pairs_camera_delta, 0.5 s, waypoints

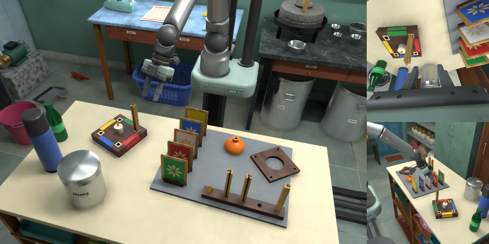R -122 -99 1082, -31 91 27, 81 40 -43, 42. Camera 884, 1 -74 -67

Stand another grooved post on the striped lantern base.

position x=+163 y=+77 z=-92 rotation rx=-0.8 ry=-5.5 rz=-4.0
